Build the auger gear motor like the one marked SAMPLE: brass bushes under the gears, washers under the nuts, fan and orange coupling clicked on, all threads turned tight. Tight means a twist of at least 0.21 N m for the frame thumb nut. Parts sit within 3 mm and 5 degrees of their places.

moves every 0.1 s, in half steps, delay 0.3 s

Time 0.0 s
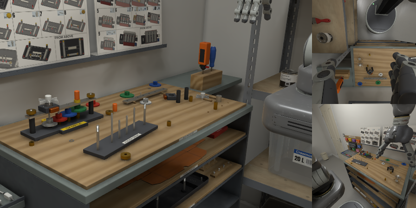C519 R594531593500600500434500425152t500408676i530590678m500590678r470590678e625449500

hold
Ri500503499r500503499
Ri500513494r500513494
Ri500520490r500520490
Ri500527483r500527483
Ri500521485r500521485
Ri500514489r500514489
Ri500507494r500507494
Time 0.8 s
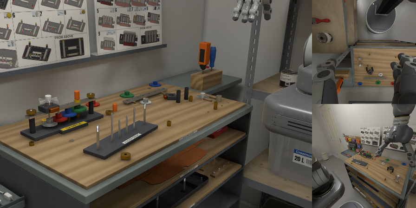C519 R594531593500600500434500425152t500407676i530610668m500590678r470610668e625449500

hold
Rt500501500m500499500
R498506495t500509500m500491500
R493514486t500512500m500488500
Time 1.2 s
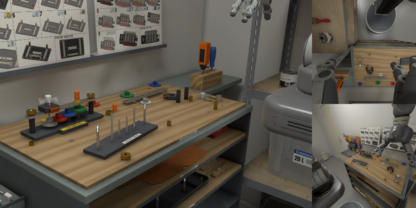C519 R594531593500600500434500425152t500407676i530624657m500590678r470624657e625449500

R483530469t500511499m500489499
R472548449499502502500t500509499m500490499e454488459
R463564433t500507500m500489500e443488450
R457574421497502503500t500507500m500488500e442490447
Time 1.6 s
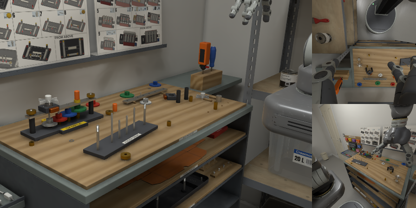C519 R592535590500600500434500425136t500419676i530624657m500578678r470624657e622448497

R457580417497504503500t500507500m500488500
R456580419497504503500t500507500m500488500
R457580417496504505500t500508500m500488500
R456580419t500508500m500488500
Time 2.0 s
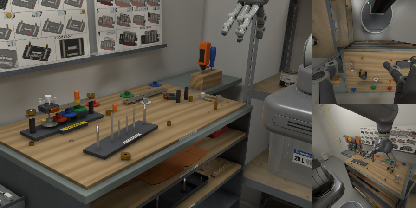C519 R584549576499600498433498426116t500426676i530624657m500566678r470624657e613446489

R458574424497502503500t500509500m500488497
R464566431497502503500t500509500m500488492
R474550448t500510500m500487486
R483532467t500510499m500488485
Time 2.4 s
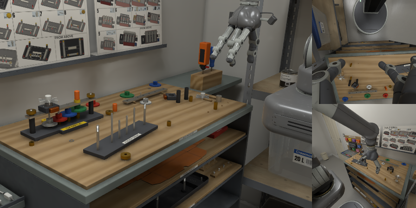C519 R574567557497600496431495428093t500434676i530624657m500551678r470624657e605446481

R490516483499500502500t500510499m500489490
Rt500510497m500490496
Rt500512490m500494499
Rt500512486m500495500
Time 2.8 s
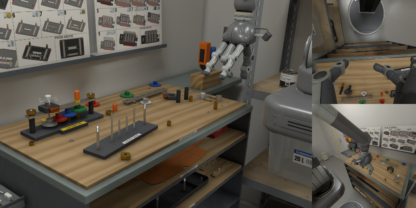C519 R569577547496600495430493429062t500446676i530624657m500532661r470624657e605446480

Rt500512485m500495500
Rt500510490 B500500497
Rt500508496 B500500486
Rt500506499 B500500471
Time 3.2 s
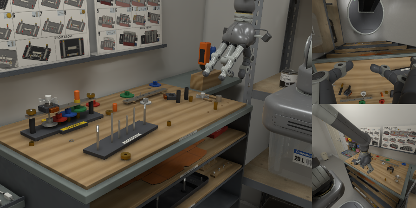C519 R569577547495600495430493429042t500461665i530624657m500526660r470624657e605446480

Rt500505501 B500500457
B500500446
R502500501t500505499i500498502m500494498r500498502 B500500438
Rt500503500i500501500m500499500r500501500 B500500432
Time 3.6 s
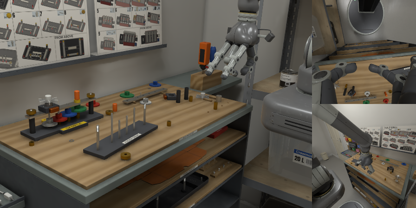C519 R575577551495600495425493434028t500471658i530624657m500522660r470624657e606446482

R502500501t500503499i500499501m500495498r500499501 B500500429
Rt500502500i500500499m500503501r500500499 B500500430
B500500435
Ri500504496r500504496 B500500443
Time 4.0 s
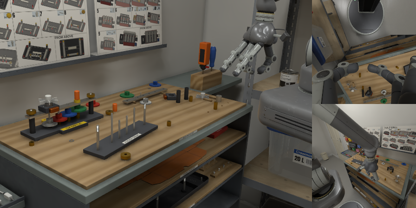C519 R591577558494600496414493449022t500474658i530625657m500520659r470625657e608446485

Ri500505496r500505496 B500500452
B500500465
R498500499 B500500479
B502500493
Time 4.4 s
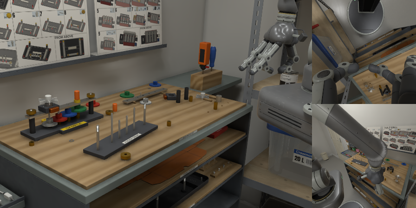C519 R611577563493600498406493468023t500476658i530621660m500522660r470621660e613446488

R498500499 B512500500
B527500501
B541500500
B549500500
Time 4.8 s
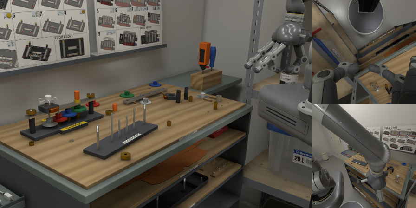C519 R614577564493600498404493471023t500476658i530625657m500522660r470625657e614446489

B549500500
B542500500
B529500500
B513500500
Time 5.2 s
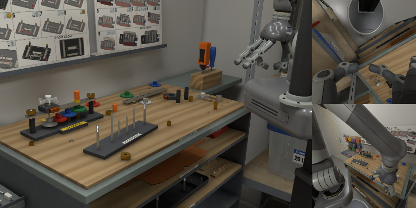C519 R607577585493600498404493471023t500476658i530625657m500522660r470625657e606446509

B502500506
B499500517
B500500531
R497502503 B500500543
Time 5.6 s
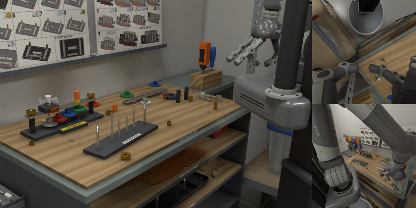C519 R604577592493600498405493471023t500476658i530625657m500522660r470625657e604446516

R497500501 B500500553
R499498497 B500500562
B500500568
B500500572
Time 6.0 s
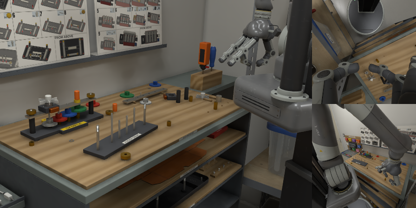C519 R594577590494600497408493461023t500476658i530625657m500522660r470625657e602446515

B500500573
B500500572
B500500569
B500500563
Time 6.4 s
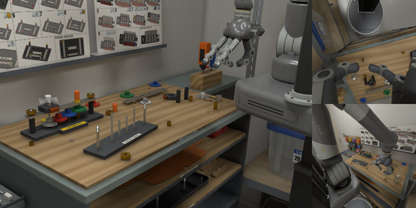C519 R571577582494600496420493440023t500476658i530625657m500522660r470625657e597446511

B500500555
B500500545
B500500534
B500500521
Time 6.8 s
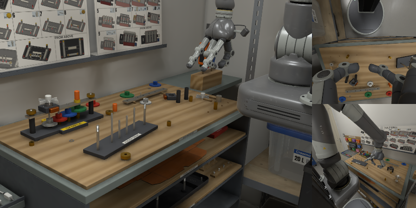C519 R557577573495600495432493427023t500476658i530625657m500522660r470625657e594446508

B500500508
R501500503
hold
R502500501
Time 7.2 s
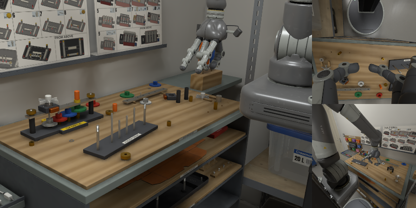C519 R550577568496600495439493421023t500476658i530625657m500522660r470625657e593446506

hold
hold
hold
R503498508500506500500
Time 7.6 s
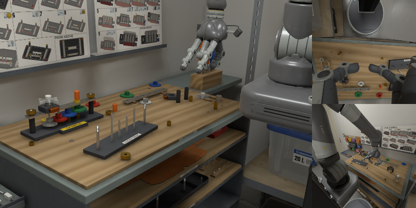C519 R550577568496600494439493421023t500476658i530625657m500522660r470625657e593446506

R507502518500512500500
R516522535500522500500
R525548549500530500500e552510602
R527566559499532502500e554520620
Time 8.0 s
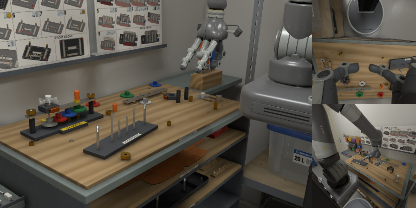C519 R551577570496600495435493424023t500476658i530625657m500522660r470625657e594446508

R526576561500532500500
R528584562500534500500
R529588564502534501500
R529584560503530499500
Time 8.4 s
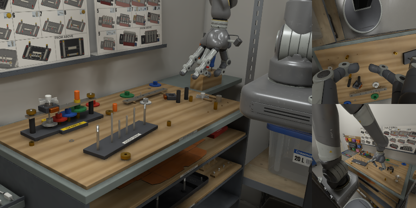C519 R556588580494600495421492439023t500476658i530625657m500522660r470625657e603448526

R524574551503524499500
R516554535503516499500
R510532522503508499500
R506514511504504502500
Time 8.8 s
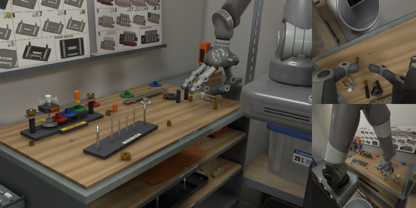C519 R562607594493600495409492460023t500476658i530625657m500522660r470625657e608458551

R503504503
hold
R500500500
hold
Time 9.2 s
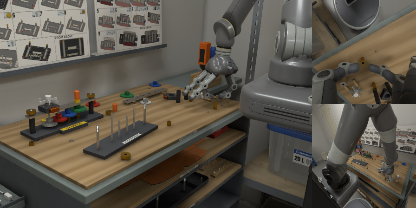C519 R564614598492600497406492466023t500476658i530625657m500522660r470625657e608463559

R500508500
R500520500
R497532501
R497538501501500498500
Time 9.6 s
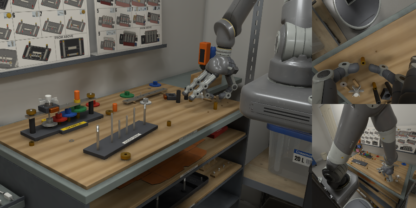C519 R564614598492600497406492466023t500476658i530625657m500522660r470625657e607464559

R498534499
R501524498
R501514498
hold
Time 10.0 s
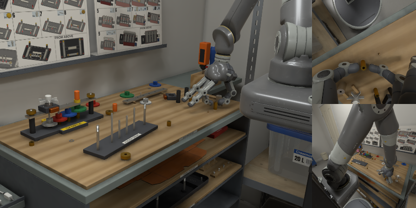C519 R564621598493600497406493466023t500476658i530625657m500522660r470625657e605467564

hold
hold
Rt500505500m500495500
hold
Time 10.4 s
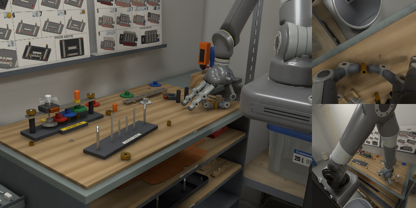C519 R564624598493600498406493466023t500476658i530625657m500522660r470625657e604469566

Rm500495500
Rt500503500m500495500
Rt500498500m500495500
Rm500495500
Rt500500499i500499501m500499499r500499501
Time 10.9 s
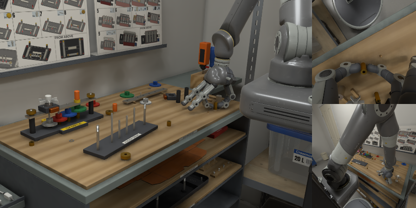C519 R564624598493600498406493466014t500480658i530625657m500517660r470625657e604469566

Rt500503499i500496504m500498498r500496504
R502498501i500494505m500499498r500494505
R500490500t500504499i500493506m500497499r500493506
R500484500i500494505r500494505
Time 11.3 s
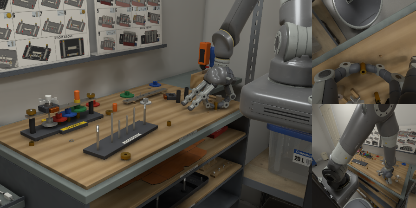C519 R564624598493600498406493466012t500478658i530625657m500514660r470625657e603469566

R498480499i500494504r500494504
R495478496i500497502r500497502
R483476484i500497502r500497502
R466470468i500495503r500495503
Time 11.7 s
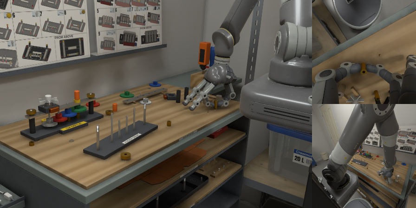C519 R564622598493600498406493465010t500481658i530618663m500514660r470618663e604467565

R445464451
R429460436
R422460428i500498501r500498501
R419462425
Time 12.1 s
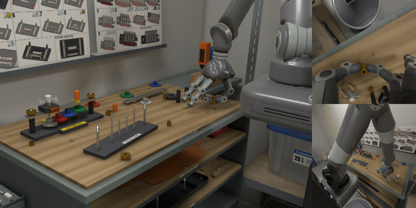C519 R558615593493600498406493466010t500481658i530611667m500514660r470611667e601462557

R417466424
R414470425
R414472425
R414472425
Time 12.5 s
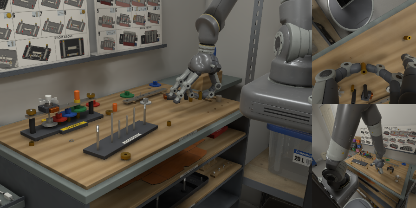C519 R541606577494600498406493466010t500481658i530608669m500514660r470608669e592456546

R416476421
R416478421e466502488
R413480422e464506493
R413484424e456510492
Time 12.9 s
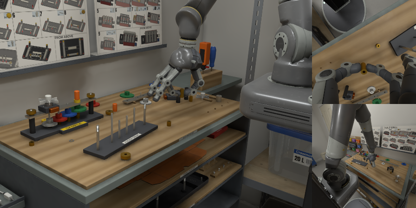C519 R522600560494600498406493466010t500481658i530608669m500514660r470608669e583454539

R413490422
R417494424
R428500433
R442506447
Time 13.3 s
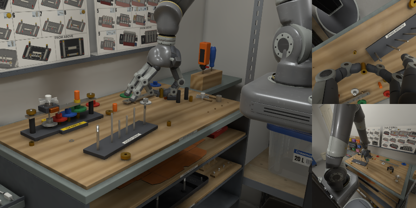C519 R502596543494600498406493466010t500481658i530608669m500514660r470608669e573456537

R461508464
R478508480
hold
R498500499
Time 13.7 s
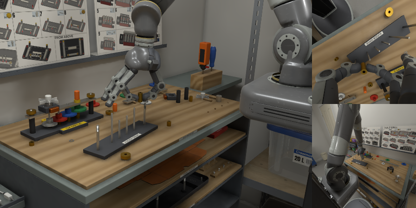C519 R487597529494600498406494466010t500481658i530608669m500514660r470608669e563460536

hold
hold
R502506501499500502500
R502510501498500504500
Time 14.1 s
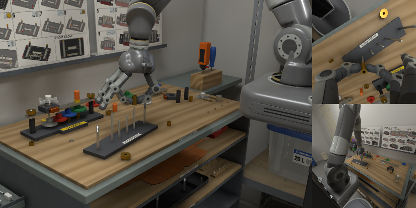C519 R485597527493600498406493466010t500481658i530608669m500514660r470608669e562461536

R501512503
R499512502
R500512500
R500510500
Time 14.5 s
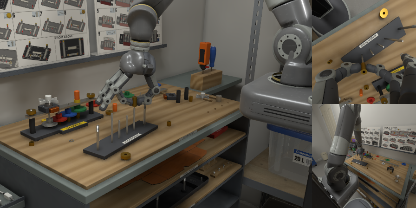C519 R485599528492600497406491466010t500481658i530608669m500514660r470608669e561461537

R500506500
hold
hold
hold
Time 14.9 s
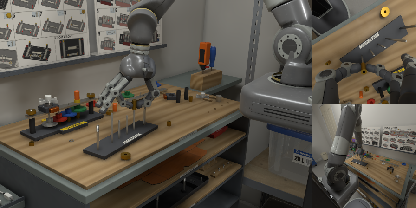C519 R485602528492600497406491466010t500481658i530608669m500514660r470608669e560462537

R500510500
R500524500
R500536500
R500544500
R500548500
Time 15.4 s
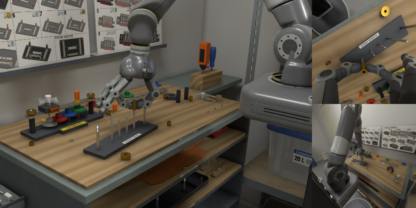C519 R485602528492600497406491466010t500481658i530608669m500514660r470608669e559463538

R500546500
R500540500
R502534501
R501524498
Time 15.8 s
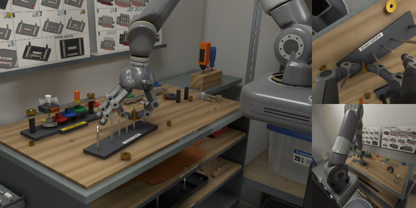C519 R485613528492600497406491466010t500481658i530608669m500514660r470608669e551468540

R500512500t500501500m500496498
R500504500
hold
hold
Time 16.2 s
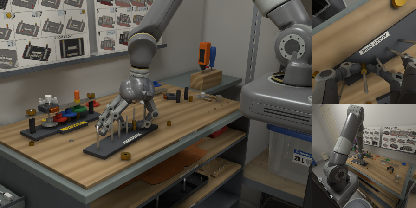C519 R485620528492600497406491466010t500481658i530608669m500514660r470608669e548471540

Rm500498499
Rt500500499m500500501
Rt500498500m500502500
Rt500497500m500503500
Rt500496500m500504499
Rt500495500i500505497m500506500r500505497
Rt500498500i500510493m500505500r500510493
Rt500499500i500512492r500512492
